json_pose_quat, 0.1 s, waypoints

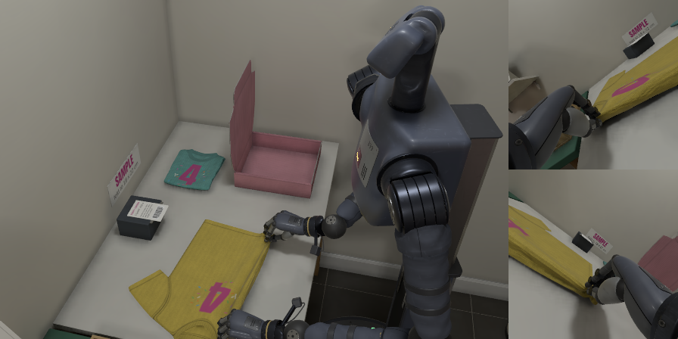R 329 -184 34, 52 -21 -83, 77 -30 56, 0, tips 13 41 124, 22 49 125, 3 52 127, -13 47 122, -28 49 109. L 462 149 33, 53 -21 -82, -76 30 -57, 0, tips 16 -37 125, 21 -51 126, 8 -50 125, -13 -47 122, -27 -49 109. Base. Camera 417 977 1264, -3 -77 -63, -100 3 0
{"right": {"position": [0.329, -0.184, 0.034], "rotation": [0.244, 0.788, 0.541, 0.166], "gripper": 0.000, "thumb": [0.013, 0.041, 0.124], "index": [0.022, 0.049, 0.125], "middle": [0.003, 0.052, 0.127], "ring": [-0.013, 0.047, 0.122], "little": [-0.028, 0.049, 0.109]}, "left": {"position": [0.462, 0.149, 0.033], "rotation": [0.168, -0.538, 0.788, -0.248], "gripper": 0.000, "thumb": [0.016, -0.037, 0.125], "index": [0.021, -0.051, 0.126], "middle": [0.008, -0.050, 0.125], "ring": [-0.013, -0.047, 0.122], "little": [-0.027, -0.049, 0.109]}, "base": [0.000, 0.000, 0.000]}

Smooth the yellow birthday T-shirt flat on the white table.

{"right": {"position": [0.321, -0.181, 0.030], "rotation": [0.246, 0.789, 0.538, 0.166], "thumb": [0.021, 0.081, 0.101], "index": [0.018, 0.026, 0.113], "middle": [0.005, 0.036, 0.118], "little": [-0.028, 0.050, 0.110]}, "left": {"position": [0.453, 0.153, 0.030], "thumb": [0.021, -0.079, 0.100], "index": [0.018, -0.025, 0.113], "middle": [0.005, -0.039, 0.119], "ring": [-0.012, -0.047, 0.122]}}
